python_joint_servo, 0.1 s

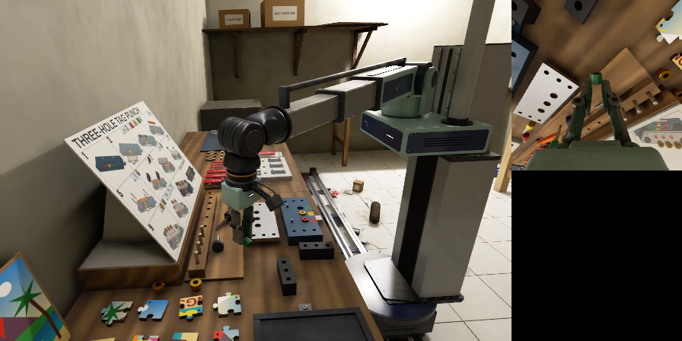R joints -41 87 165 177 -3 -86 -93, 662 518 64, 4 -3 -100, 71 70 0, 16. Torso joints 687. Base. Camera 648 1078 443, -3 -93 -37, -100 5 -3
arm.servo_j([-0.717, 1.514, 0.165, 0.177, -0.050, -1.507, -1.632])
arm.gripper.move(0.016)
torso.move(0.687)
base.move(0.000, 0.000, 0.000)

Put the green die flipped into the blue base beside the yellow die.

arm.servo_j([-0.803, 1.504, 0.131, 0.143, -0.355, -1.467, -1.659])
arm.gripper.move(0.010)
